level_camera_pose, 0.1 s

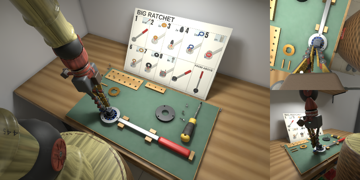R -161 580 439, 19 98 -5, -24 0 -97, 6. Camera 654, -4 75 66, 100 6 0
R460645360519598495476500403006

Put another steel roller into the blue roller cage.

R460646360519598495476500403000
